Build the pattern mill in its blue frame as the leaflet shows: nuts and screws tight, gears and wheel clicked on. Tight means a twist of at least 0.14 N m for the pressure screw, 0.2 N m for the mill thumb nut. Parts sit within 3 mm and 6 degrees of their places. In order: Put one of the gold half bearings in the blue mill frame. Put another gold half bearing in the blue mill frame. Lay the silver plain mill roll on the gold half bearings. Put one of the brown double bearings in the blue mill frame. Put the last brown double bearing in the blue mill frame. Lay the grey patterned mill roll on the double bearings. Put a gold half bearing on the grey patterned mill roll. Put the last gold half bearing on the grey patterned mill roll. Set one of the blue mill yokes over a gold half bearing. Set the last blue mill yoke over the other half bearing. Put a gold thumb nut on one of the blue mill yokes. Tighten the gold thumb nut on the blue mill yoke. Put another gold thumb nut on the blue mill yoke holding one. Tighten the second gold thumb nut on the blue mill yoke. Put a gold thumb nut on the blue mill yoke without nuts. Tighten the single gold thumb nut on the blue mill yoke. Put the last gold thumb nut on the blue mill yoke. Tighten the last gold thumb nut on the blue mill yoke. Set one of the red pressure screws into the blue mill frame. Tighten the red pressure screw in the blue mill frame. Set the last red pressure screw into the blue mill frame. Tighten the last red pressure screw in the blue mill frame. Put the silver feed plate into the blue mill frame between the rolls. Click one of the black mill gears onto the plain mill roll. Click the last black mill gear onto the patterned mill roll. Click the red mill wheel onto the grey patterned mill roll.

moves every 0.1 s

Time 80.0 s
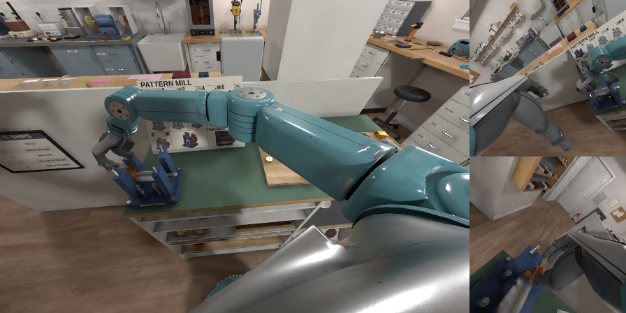C547 R413592324499600502401500490039t515520624i523574626m506574626e508545318 L406514275500600500550500413096t515512623i521394624m504394625e379512214 E470548

R520453502
R539464504500499499500
R555480507499498499500e553490527
R563492507499497500500e561496525
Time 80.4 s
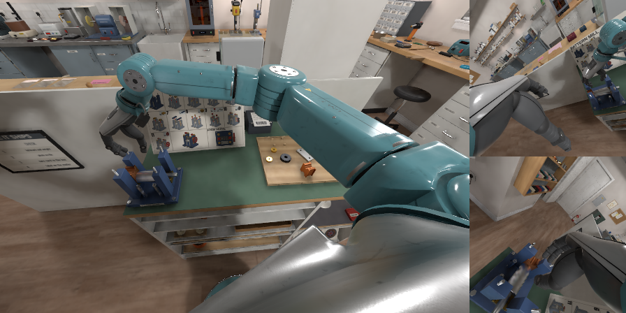C547 R430579326500600502401500488039t515520624i523574626m506574626e522538327 L406514275500600500550500413096t515512623i521394624m504394625e379512214 E470548

R566500506499497499500e565502520
R566502506499497499500e564504513
R566504507e564505507
R567506507499498499500e565505501
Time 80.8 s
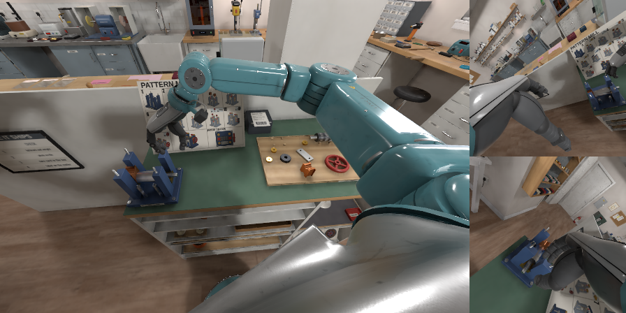C547 R458580329499600502401500485039t515520624i523574626m506574626e549539333 L406515275500600500550500413096t515512623i521394624m504394625e379512214 E470548

R567509507499497499500e563507496
R566511507499497499500e563507490
R565512507499497499500
R565512507
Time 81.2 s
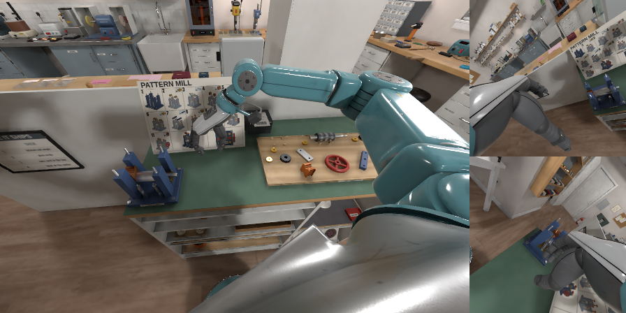C547 R485584332500600502402500481039t515520624i523574626m506574626e576542329 L406514275500600500550500413096t515512623i521394624m504394625e379512214 E470548

R565513507499498499500
R565514507499497499500
R565514507499497499500
R566513507499498499500
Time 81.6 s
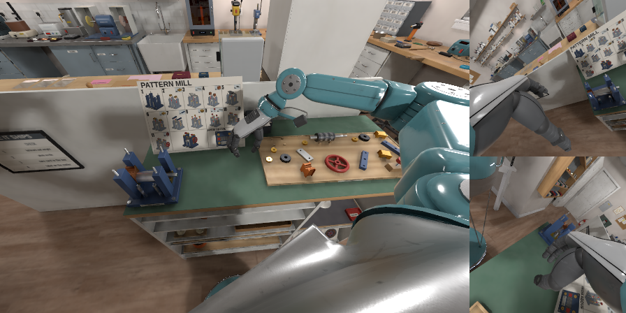C547 R512589335500600501403500478039t515520624i523574626m506574626e598543317 L406515275500600500550500413096t515512623i521394624m504394625e379512214 E470548

R566512507499498499500
R565512507499497499500
R564513507
R564513507500498499500
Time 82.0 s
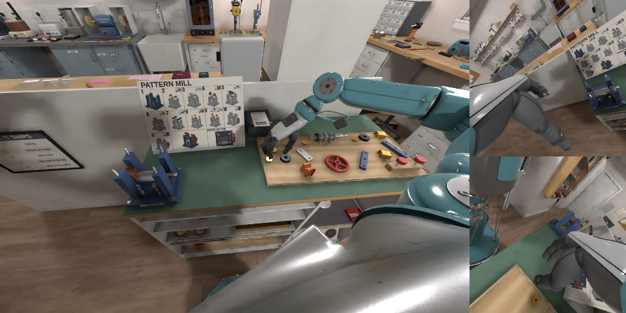C547 R539594338500600500403500475039t515520624i523574626m506574626e613539302 L406515275500600500550500413096t515512623i521394624m504394625e379512214 E470548

R565512507500498499500
R564513507500498499500e515495475
R558517506
R548521505
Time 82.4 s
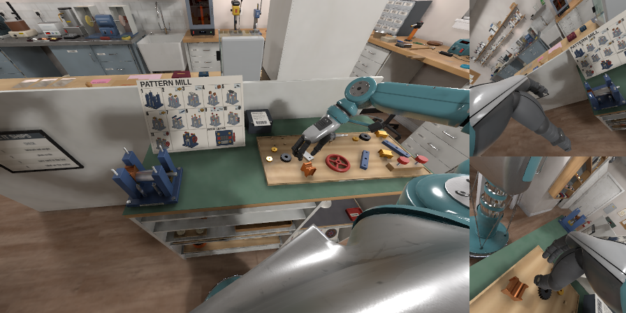C548 R565600340500600500404500473039t515520624i523574626m506574626e620535291 L406513275500600500550500413096t515512623i521394624m504394625e379512214 E470548

R533522503
R518520502
R507515501
R502511501
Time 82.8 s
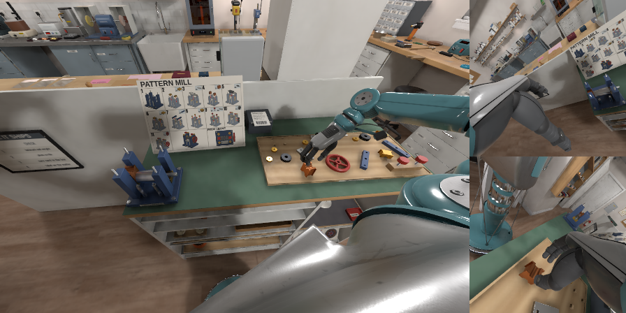C547 R572607341501600500404501473040t515520624i523574626m506574626e621535290 L406513275500600500550500413096t515512623i521394624m504394625e379512214 E470548

R501506500500500500500
R500502500
hold
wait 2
R500509500
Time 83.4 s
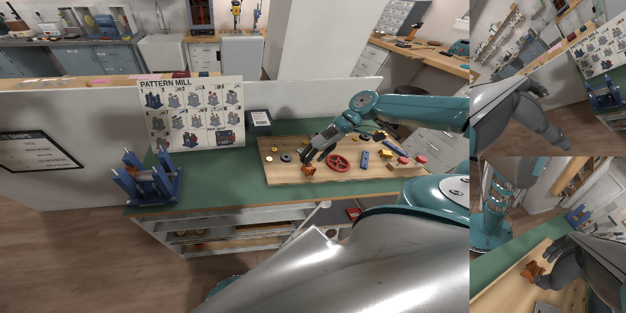C547 R572608341500600500404500473040t515520624i523574626m506574626e620535290 L406514275500600500550500413096t515512623i521394624m504394625e379512214 E470548

R500519500
R499521500
R499517500
R500512500
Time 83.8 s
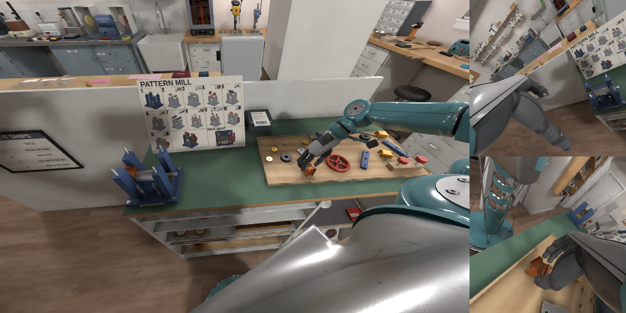C548 R572616341500600500404500473040t515520624i523574626m506574626e619537293 L406514275500600500550500413096t515512623i521394624m504394625e379512214 E470548

R500509500
R500505500500499500500
hold
hold
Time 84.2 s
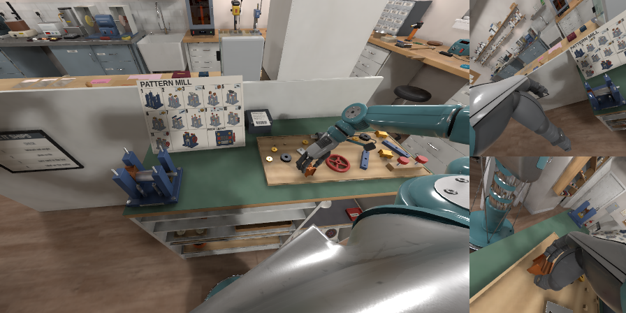C547 R572618341500600500404500472040t515520624i523574626m506574626e619538294 L406514275500600500550500413096t515512623i521394624m504394625e379512214 E470548

Rt500503500i500496500m500496500
Rt500505500i500494500m500494500
Rt500505500i500494500m500494500
Rt500505500i500494500m500494500
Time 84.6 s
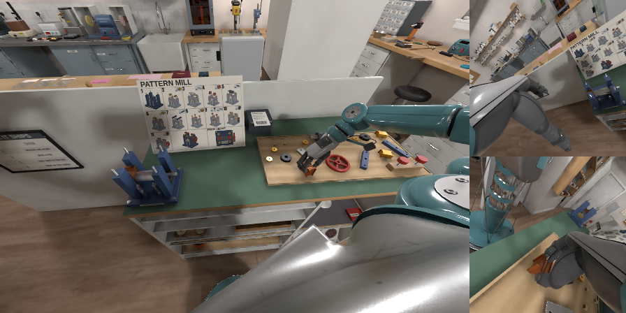C547 R572618341500600500404500472029t515525624i523568626m506568626e619538294 L406514275500600500550500413096t515512623i521394624m504394625e379512214 E470548

Rt500504500i500494500m500494500
Rt500501500i500499499m500499499
Rt500508498i500495498m500495497
Rt501517495i499491497m500492496
Rt502524492i498488496m499488495
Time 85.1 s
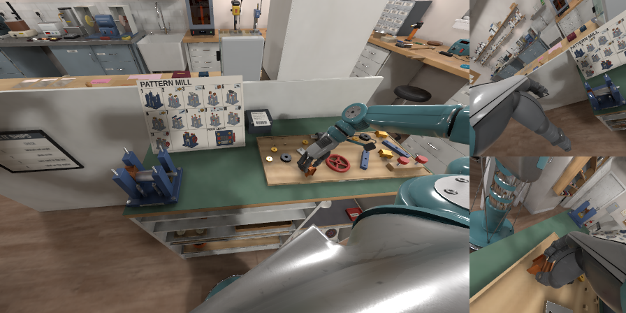C547 R572618341500600500404500472024t515527624i524566625m507566625e619538294 L406514275500600500550500413096t515512623i521394624m504394625e379512214 E470548

Rt502522493i498488497
Rt502522493i499487497
Rm500488496
hold
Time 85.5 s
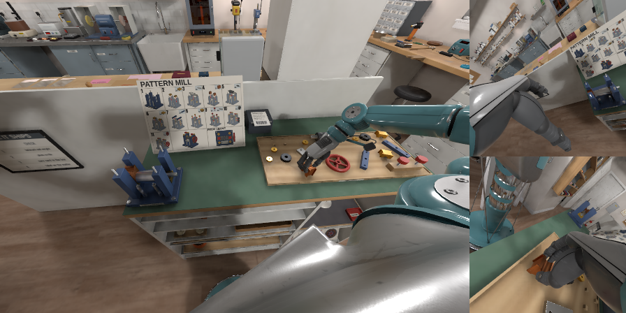C547 R572618341500600500404500472024t515527624i524565626m506566625e619538294 L406514275500600500550500413096t515512623i521394624m504394625e379512214 E470548

hold
R500489500
R499476499
R495458499
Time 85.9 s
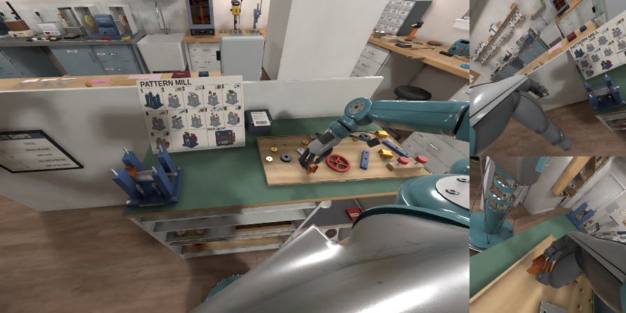C548 R571612341500600500404500472024t515527624i525565626m507565625e619536292 L406513275500600500550500413096t515512623i521394624m504394625e379512214 E470548

R488446499
R470448497500501500500
R452459495499503500500
R438473494499503500500
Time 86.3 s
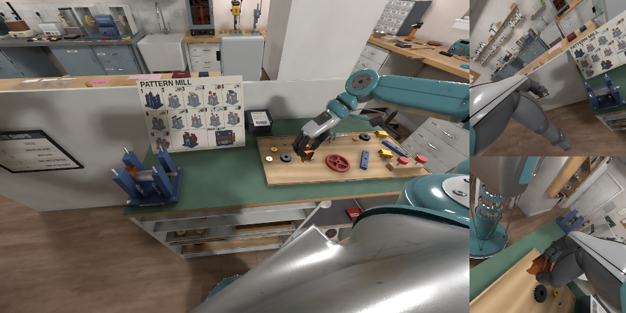C547 R557592339501600500403501474024t515527624i525565626m507565625e620535291 L406513275500600500550500413096t515512623i521394624m504394625e379512214 E470548

R433482493500503501500
R431486492500503501500
R431486493500503501500e476509537
R431486493500503501500t503523492e468506539
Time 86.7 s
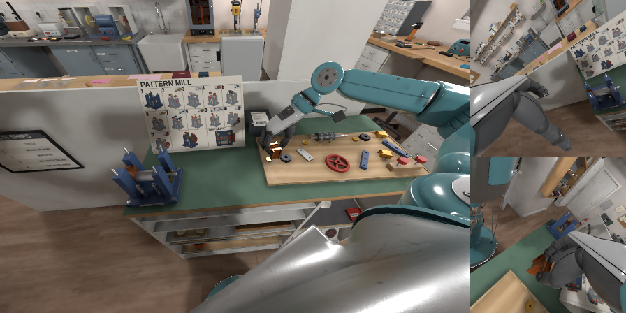C548 R528587336501600500402501478024t515527624i525565626m507565626e612540304 L406514275500600500550500413096t515512623i521394624m504394625e379512214 E470548

R431486493500503501500
R431488492500504501500
R431487493500504501500
R431486493500503501500
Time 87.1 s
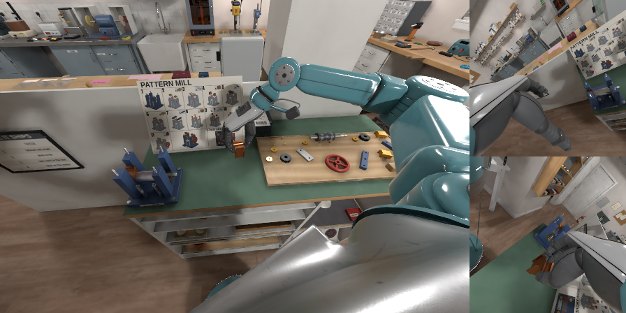C548 R499582333501600500401500483024t516527624i525565626m507565626e594542320 L406514275500600500550500413096t515512623i521394624m504394625e379512214 E470548

R431486493500503501500
R431486493500503500500e437494525
R431487493500503500500e436491519
R431488493501503501500e436491512
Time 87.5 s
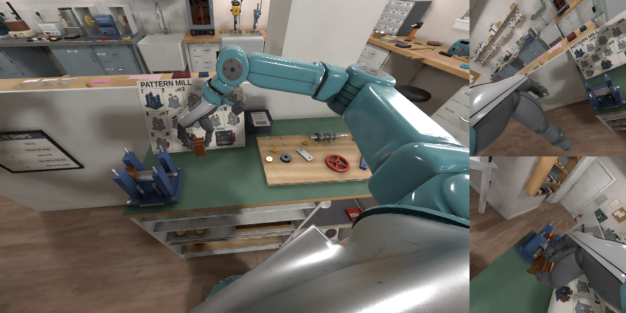C548 R470577330501600499401501487024t516527624i525565626m507565626e567540331 L406514275500600500550500413096t515512623i521394624m504394625e379512214 E470548

R431490493501504501500e435492506
R435496493e438495500
R442504495500502501500e444499496
R459513497
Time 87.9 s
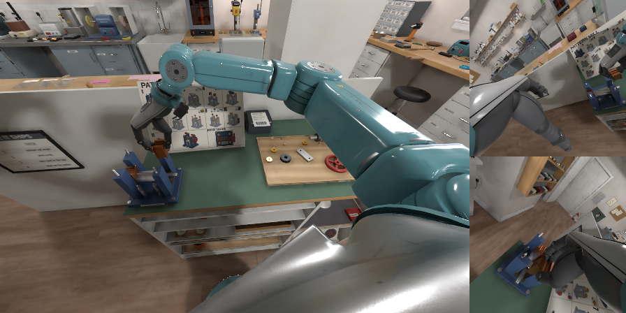C547 R444576327500600499401500490024t516527624i525565626m507565626e541538332 L406515275500600500550500413096t515512623i521394624m504394625e379512214 E470548

R478519499
R492517501
R498512501
hold
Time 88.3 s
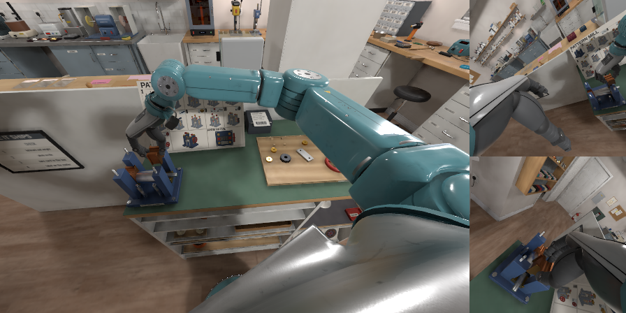C548 R440583327500600499400500490024t516527624i525565626m507565626e536541331 L406514275500600500550500413096t515512623i521394624m504394625e379512214 E470548

hold
hold
hold
Rt504523493i497487496m499489496
hold
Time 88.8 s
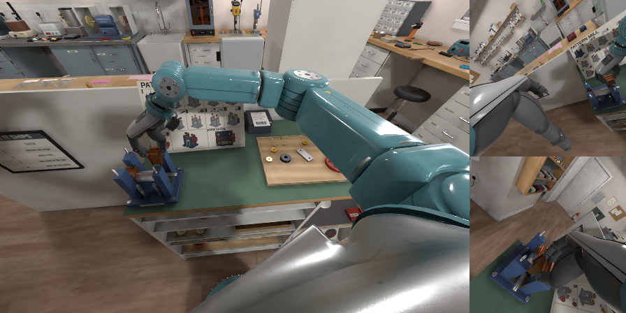C547 R441583327500600500400500490024t516527624i524565626m506565626e536542331 L406514275500600500550500413096t515512623i521394624m504394625e379512214 E470548

hold
R500500500500501500500
R500502500
R500504500500501501500
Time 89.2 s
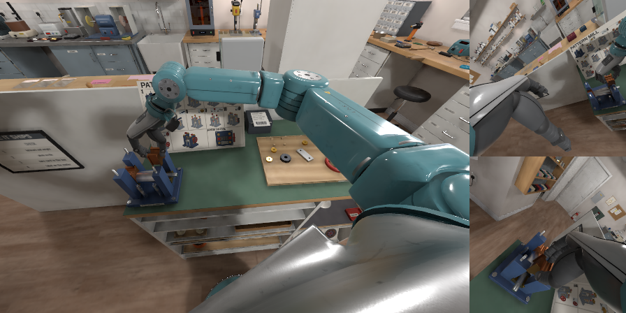C547 R440584327500600500400500491024t517527624i523565626m506565625e536542331 L406514275500600500550500413096t515512623i521394624m504394625e379512214 E470548

R500504500
R500504500
R500504500t501523492m500491496
R500504500
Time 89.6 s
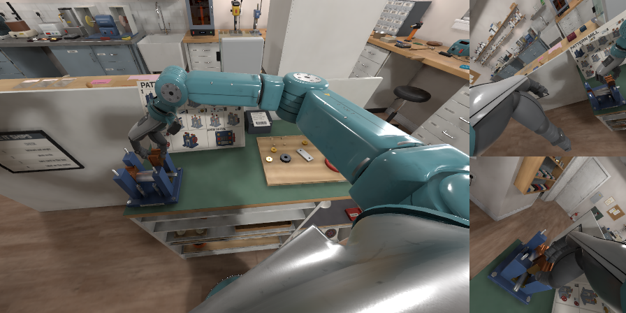C547 R440585327499600500400499492024t516527624i523565626m506565626e537543331 L406514275500600500550500413096t515512623i521394624m504394625e379512214 E470548

R500504500
R500497500
hold
hold
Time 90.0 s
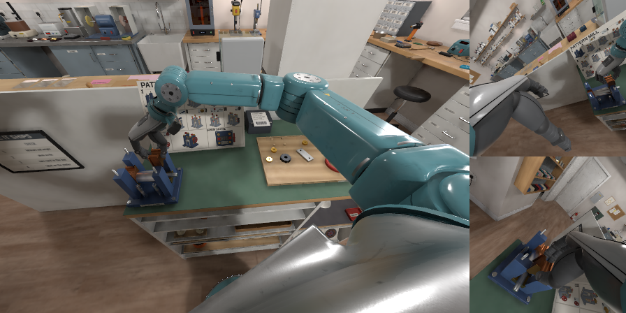C547 R440585327499600500400499492024t516527624i523565626m507565626e536543331 L406514275500600500550500413096t515512623i521394624m504394625e379512214 E470548

hold
hold
hold
R500494500
R500490500
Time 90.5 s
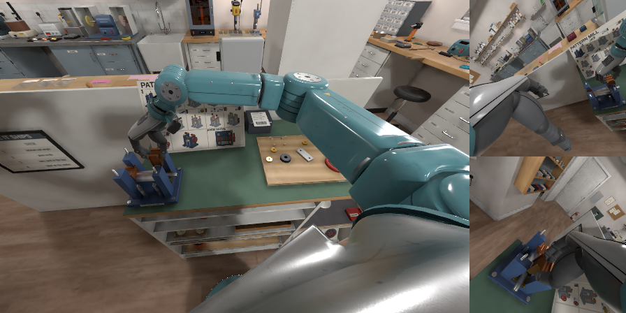C548 R440584327499600500400499492024t516527624i523565626m507565626e537543331 L406514275500600500550500413096t515512623i521394624m504394625e379512214 E470548

R500491500
hold
hold
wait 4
R501500499499499500500
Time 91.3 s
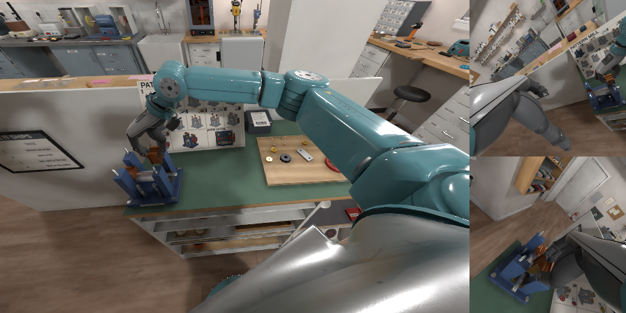C547 R440583327499600500400499492024t516527624i523565626m507565626e536542331 L406514275500600500550500413096t515512623i521394624m504394625e379512214 E470548

R502502498499498500500
R502504498499498500500
R501504499499498500500
R499503501
